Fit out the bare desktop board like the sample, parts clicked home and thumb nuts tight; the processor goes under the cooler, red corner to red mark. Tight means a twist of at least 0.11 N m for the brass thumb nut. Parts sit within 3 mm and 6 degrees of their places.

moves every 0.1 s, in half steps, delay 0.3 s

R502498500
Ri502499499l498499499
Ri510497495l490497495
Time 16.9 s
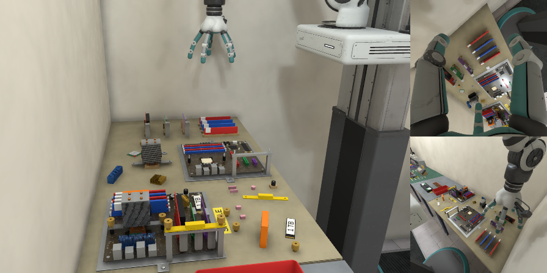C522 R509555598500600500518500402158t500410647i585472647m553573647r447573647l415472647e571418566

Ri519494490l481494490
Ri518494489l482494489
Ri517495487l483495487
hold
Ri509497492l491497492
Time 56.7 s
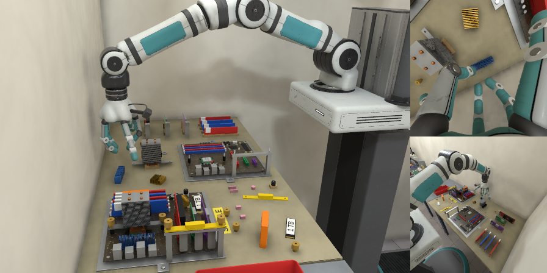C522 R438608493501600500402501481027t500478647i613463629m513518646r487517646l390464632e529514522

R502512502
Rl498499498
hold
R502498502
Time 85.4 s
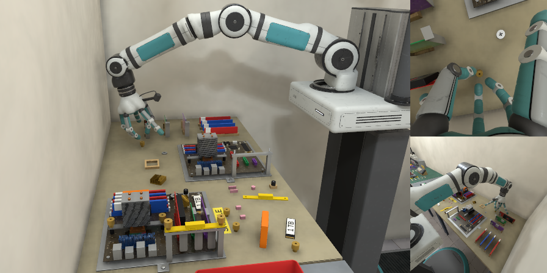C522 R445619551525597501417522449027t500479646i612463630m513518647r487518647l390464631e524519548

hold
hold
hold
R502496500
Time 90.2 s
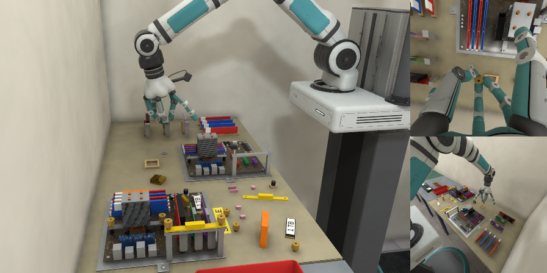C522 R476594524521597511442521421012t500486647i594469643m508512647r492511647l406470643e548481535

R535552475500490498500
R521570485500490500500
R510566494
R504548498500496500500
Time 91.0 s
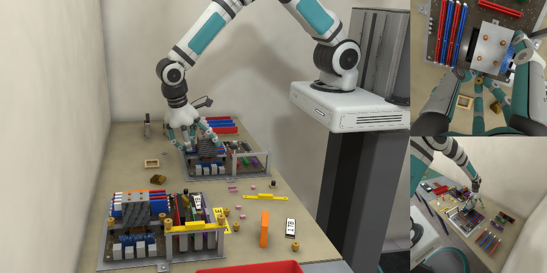C522 R489613513520597514454522414012t500486647i590471645m508512647r492511647l410471644e548483527

hold
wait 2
R500498504
hold
hold
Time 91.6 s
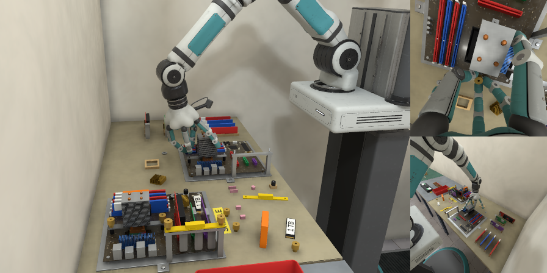C522 R489613513520597513454521414012t500486647i589471645m508512647r492511647l411471645e548483528

hold
R500500502
R500502500
R500504500
R500508500
R500508502
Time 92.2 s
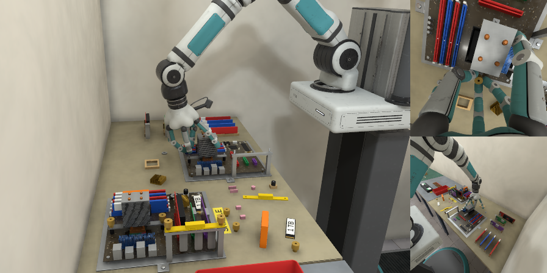C522 R489613513520597513454521414012t500486647i589471645m508512647r492511647l411471645e548483528

R502508502
R502508502
R502510502
R502508502
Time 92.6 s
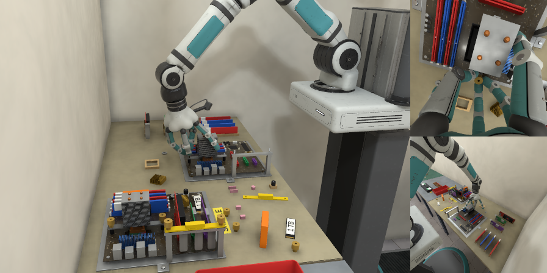C522 R488615513520597513454521414012t500486647i589471645m508512647r492511647l411471645e547485527

hold
hold
hold
hold
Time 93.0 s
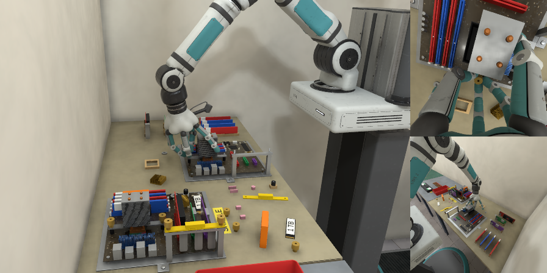C522 R488617513520597513454522414012t500485647i589471645m508511646r492511646l411471645e546485527

Rt500506497m498496498r502497498
Rt500502499m499499499r501499499
Rt500499500m500501500r499500500
Rm500501500r499500500
Rt500499500m500501500r499501500
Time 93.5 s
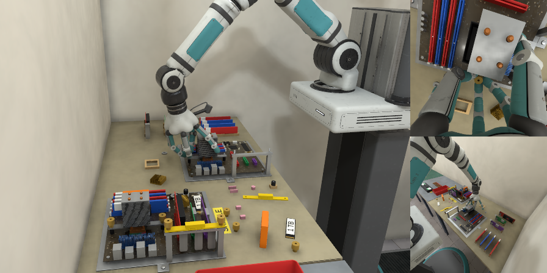C522 R488617513520597513454521414013t500485647i589471645m509511647r492511646l411471645e546485527

Rm501501500
Rt500497500m502502500r498503500
Rt500495499i508497496m503504500r497505500l492498496
Rt500496499i513496492m503504500l487496492
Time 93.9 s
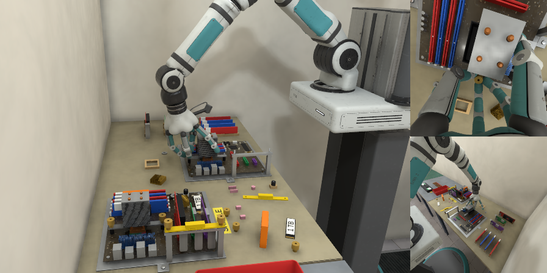C522 R488617513520597513454521414016t500483647i589471645m509513647r491512646l411471645e546485527

Ri513496492r498503500l484495489
Ri512496492l487496491
Ri512496491l489496492
hold
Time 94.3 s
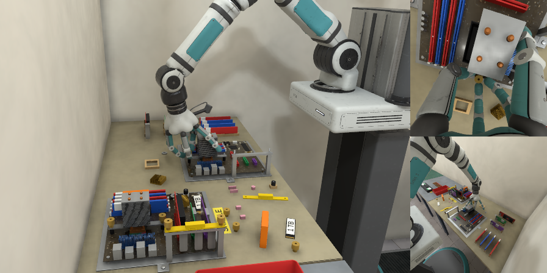C522 R488617513520597513454521414026t500478646i600467639m512517647r488517646l400467639e546485527

Ri505498495l496499496
hold
R502496502i503499497l498500498
R502478502l498499498
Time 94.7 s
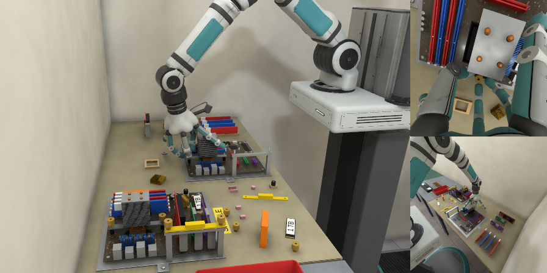C522 R488617513520597513454521414027t500478646i610464632m513517647r488517646l389464630e546485527

R502456502l498499498
R504430498498494502500l496499496
R510414490498488502500
R519424475496484502500
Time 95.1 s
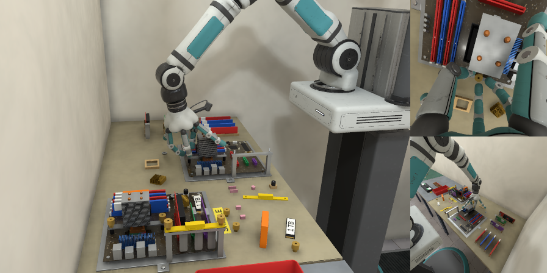C522 R488612513520597513454521414027t500478646i611464631m513517647r488517646l390464632e548483528

R528446459496484502500l498499497
R542472436496482504500
R553490416496476504500
R560498402494470504500l498499498
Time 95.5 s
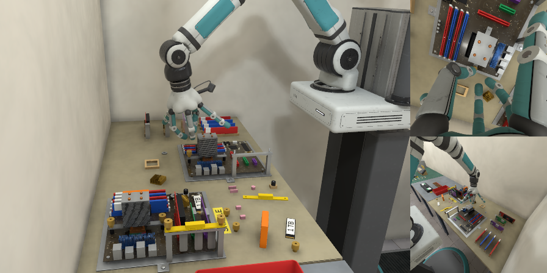C522 R492597507516598513463518409027t500478646i611464631m513517647r488517646l390465632e558474528

R566498395494468506500
R568498395494466508500l495499496
R568498395494464508500l497499498
R566498395494462506500l496499496
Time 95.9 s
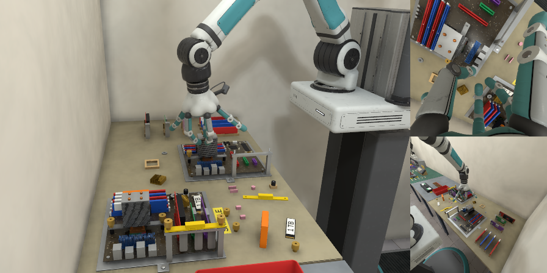C522 R504596486509599513483514402027t500478646i611464631m513517647r488517646l392465634e567471521

R566498395494460508500
R568498395496460508500l497499497
R568498395498460508500l497499497
R566500395500462508500l496499496
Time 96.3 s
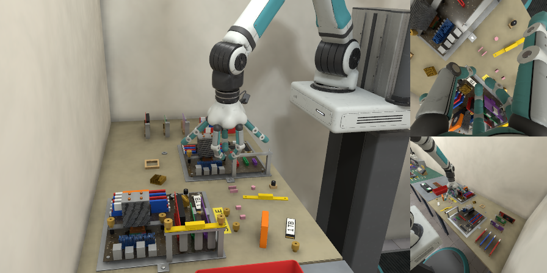C522 R519596462499599511512511401027t500478646i611464631m513517647r488517646l390464632e575470512

R566498395500462508500l497499497
R568498395500464508500
R566498397500466508500
R562500404500468508500
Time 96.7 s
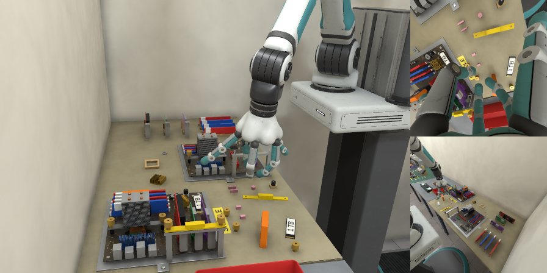C522 R533596437490599510540513409027t500478646i611464631m513517647r488517646l389464631e582473502

R557504414500472506500
R544522434502478504500
R530544453502484504500
R519572471500484504500
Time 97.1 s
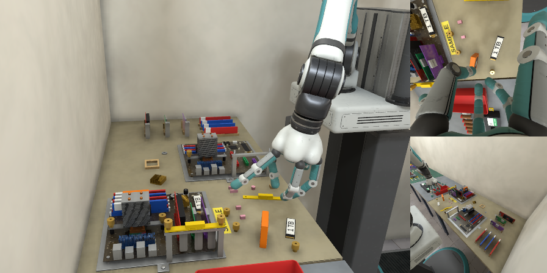C522 R547596415482598508560518422027t500478646i611464631m513517647r488517646l389464631e588479491

R511590486500484504500
R506580496500488504500
R504556500500494502500
R502528502
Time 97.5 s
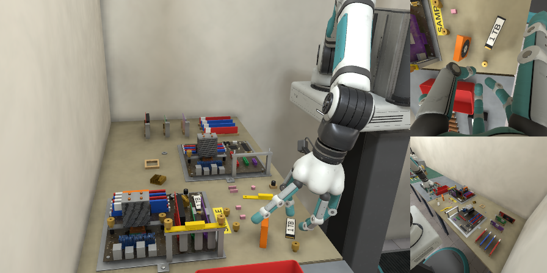C522 R551611408478597508569521430027t500478646i611464631m513517647r488517646l388464630e589489481

hold
hold
hold
hold
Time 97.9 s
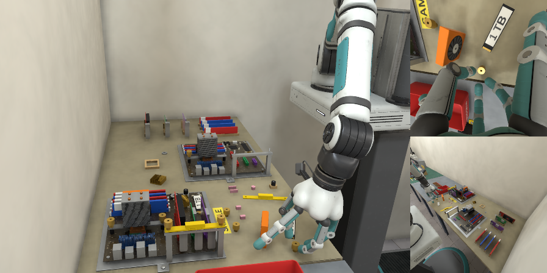C522 R552620407477597507570522432027t500478646i611464631m513517647r488517646l388464630e588493478

R500502508
R501508514
R503512514
R502512512500498500500
R500512510
R500512508
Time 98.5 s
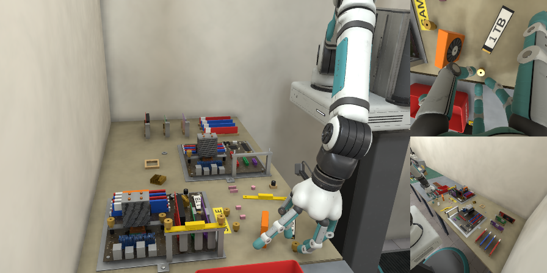C522 R552621409477597507570522432027t500478646i611464631m513517647r488517646l388464630e588493478

R500512504
R500508502
R502502502
Rt500501500m499499500r500499500l499499499
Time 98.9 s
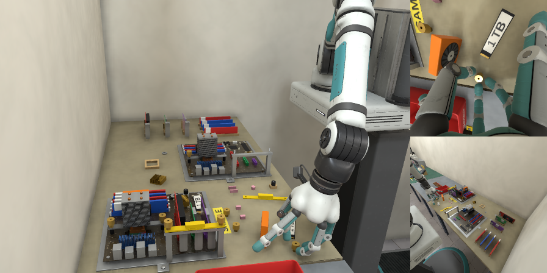C522 R552624410477597507571522433027t500478646i611464631m513517647r488517646l388464630e588494477

Rt500504500m497497500r502497500
Rt500504500
R500498502t500505500m497496500r503497500l499500499
Rt500504500m497496500r503496500
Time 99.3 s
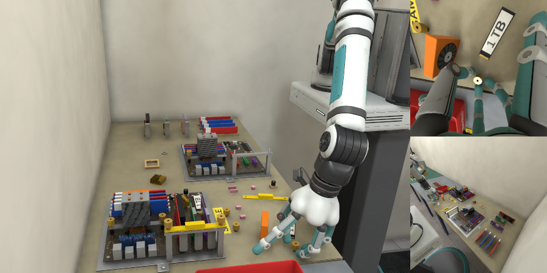C522 R552625410477597507571522433024t500480646i611464631m511516646r488516646l388463630e588494477

Rt500504500m497496500
Rt500505500m497496500r503496500
Rt500502499i501500499m499498499r501499499
Rt500505497i499500501m498496497r503496497l501500500
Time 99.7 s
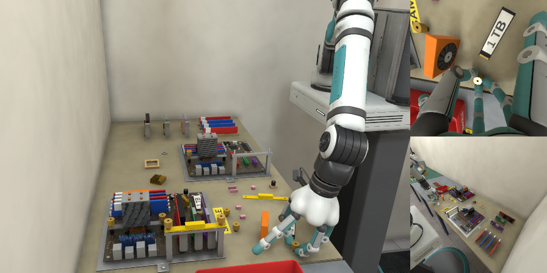C522 R552625410477597507571522433015t500484647i611464631m508512647r491513647l389464631e588494477

Rt500506495i496502504m497495496r503495496l504501504
Rt500506496i493502506l506502505
Rt500507497i493503506m496495497r503495497l506502505
Ri494502505l505502504
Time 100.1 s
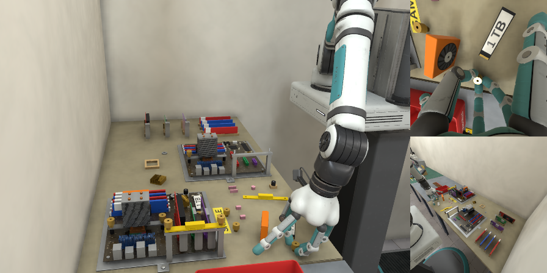C522 R552625410477597507571522433013t500486646i610464632m508511647r492512646l392465634e588494477

Ri495502503l505502504
hold
Ri498501501
Ri494502504m495495497
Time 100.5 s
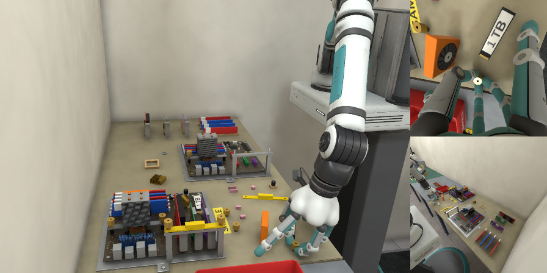C522 R552625410477597507571522433012t500486646i601467639m508511647r492512646l398467639e588494477

R500494502
R500478504
R500456506
R499426516
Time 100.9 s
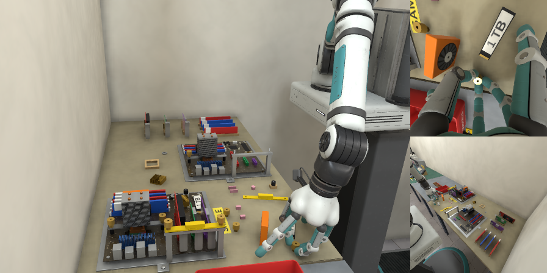C522 R552625410477597507571522433012t500486647i596469642m508511647r491512646l400468640e588494477

R493406528
R486404553
R477416575
R472436593
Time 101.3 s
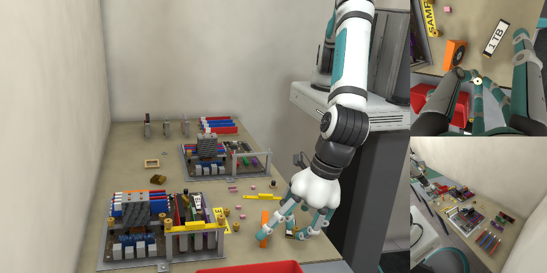C522 R551610413477597507571522433012t500486647i594470644m507511647r491512646l400468640e589484485

R468458607
R464476613
R464488615
R464494617
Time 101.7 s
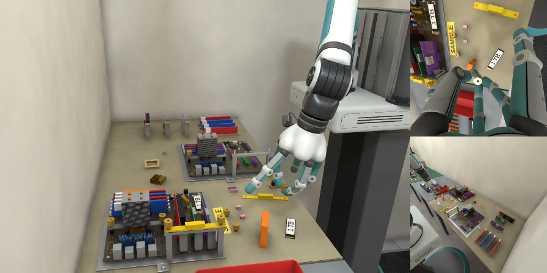C522 R545596433477597506571521433012t500486647i594470644m507511647r491512646l400468640e590471502

R465498619
R465498619
R464498617
R464498617
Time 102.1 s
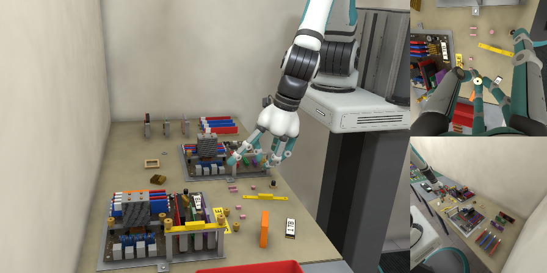C522 R536595459477597506571521433012t500486647i594470644m507511647r491512646l400468640e590463517

R464500617
R464502617
R462508618
R464520613500500502500
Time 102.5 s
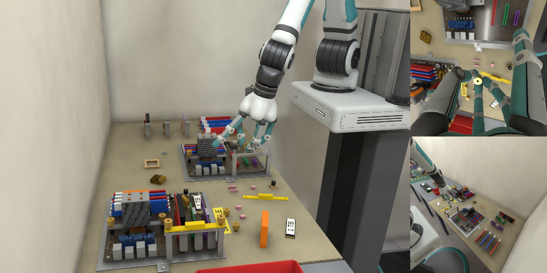C522 R528595485477597506571521433012t500486647i594470644m507511647r491512646l400468640e592459530

R466532605
R473548585
R480560561
R489558532
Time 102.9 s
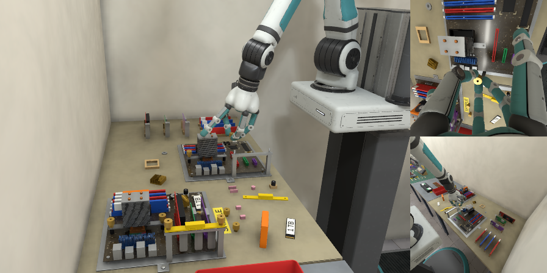C522 R521600510477597506571521433012t500486647i594470644m507511647r491512646l400468640e590459536

R496548512
R500526504
hold
R502498502
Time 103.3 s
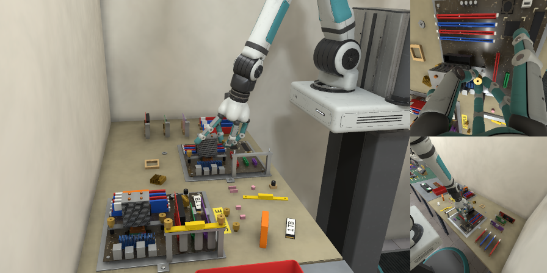C522 R518612518477597506571521433012t500486647i594470644m507511647r491512646l400468640e578462534

Rm496494496r504496498
hold
hold
R502500502
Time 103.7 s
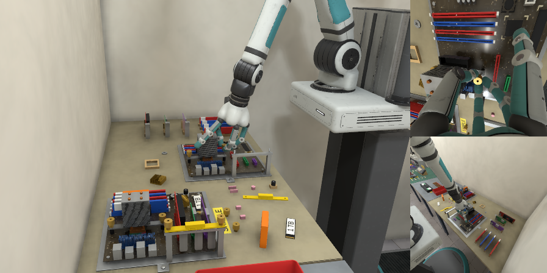C522 R518613518477597506571522433012t500486646i594470644m507511647r491512647l400468640e577463533

R504502500
R506504500
R504506502
R502508502
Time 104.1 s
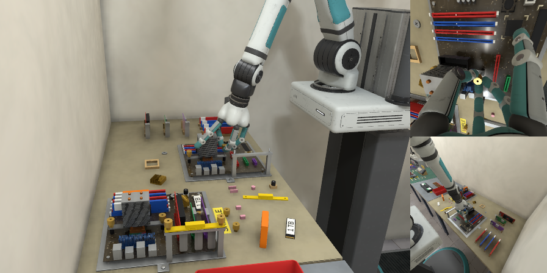C522 R518614518476597506571522433012t500486646i594470644m508511647r492513647l400468640e577463533

R500508502
R500508502
R502506502
R502504502
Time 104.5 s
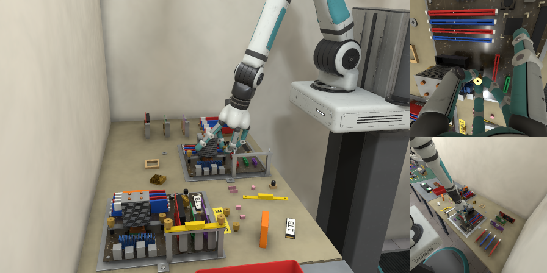C522 R519616518477597507571522433012t500486646i594470644m508511647r492513647l400468640e575464532

hold
hold
hold
hold
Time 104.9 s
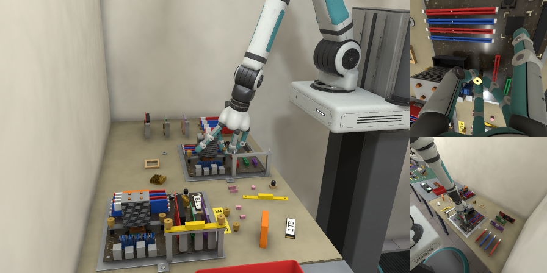C522 R519617518476597507571522433012t500486647i594470644m507511646r492512647l400468640e574464532

Rt500505498m497497498r502496498
Rt500502499m499499499r501499499
Rt500500499m501500500r500501500
Rt500499500m500501500
Rm500501500r499501500
Rt500499500m501501500r499501500
Rt500497500m502502500r498503500
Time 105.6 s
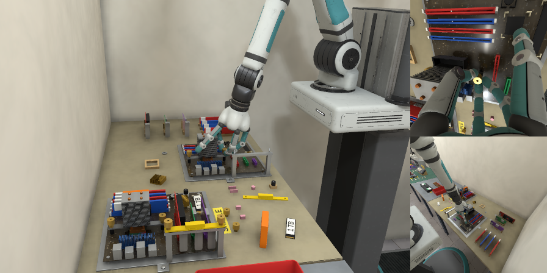C522 R519617518476597507571522433014t500484647i594470644m508511647r492513647l400468640e574464532

Rt500494499i506498496m504505500r496504500l496499497
Ri510496493l492497493
Rt500498500i514495490
Rl494498495
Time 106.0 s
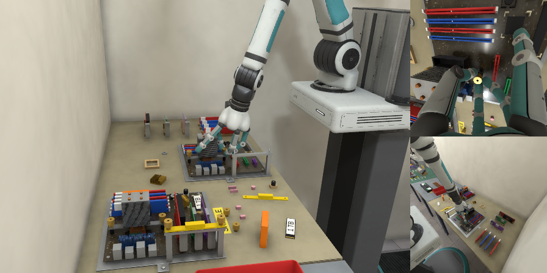C522 R519617518476597507571522433019t500482647i594470643m509513647r490515647l400468640e574464532

Ri509497493
Rl489497491
Ri504499497
Ri503499497l492497493
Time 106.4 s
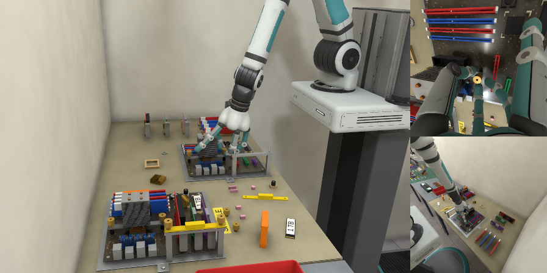C522 R519617518477597507571522433027t500478647i608465634m512517647r487517647l397466637e574464532

R502496502
R502482502
R500466502
R500456502
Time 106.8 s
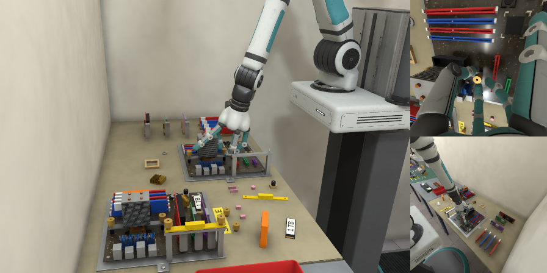C522 R519617518477597507571522433027t500479647i612464630m512517647r487517647l388464630e575464532

R502452502
R502452502
R502452502
R500452502
